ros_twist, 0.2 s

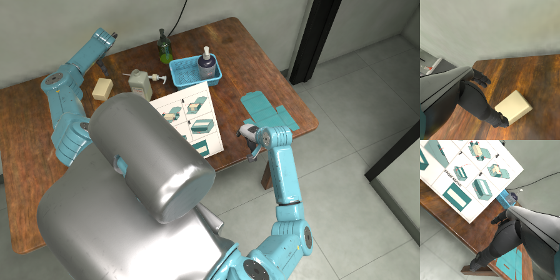R 487 30 130, -1 1 -100, 36 93 1, 67, tips 15 -9 124, 15 103 125, 6 43 75. L 363 740 127, 0 0 -100, 53 -85 0, 88, tips 15 5 124, 21 -98 126, 4 -99 125. Base. Camera -10 -235 1083, 39 34 -86, 65 -76 -1

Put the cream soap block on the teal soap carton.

right_twist: {linear: {x: 0.000, y: 0.001, z: -0.093}, angular: {x: 0.00, y: -0.03, z: -0.01}}
right_gripper: {position: 0.068}
right_thumb: {thumb_x: 0.000, thumb_y: 0.000, thumb_z: 0.000}
right_index: {index_x: 0.000, index_y: 0.000, index_z: 0.000}
right_middle: {middle_x: 0.000, middle_y: 0.000, middle_z: 0.000}
left_twist: {linear: {x: -0.001, y: 0.000, z: -0.092}, angular: {x: 0.00, y: 0.00, z: 0.00}}
left_gripper: {position: 0.088}
left_thumb: {thumb_x: 0.000, thumb_y: 0.000, thumb_z: 0.000}
left_index: {index_x: 0.000, index_y: 0.000, index_z: 0.000}
left_middle: {middle_x: 0.000, middle_y: 0.000, middle_z: 0.000}
cmd_vel: {linear: {x: 0.000, y: 0.000}, angular: {z: 0.00}}
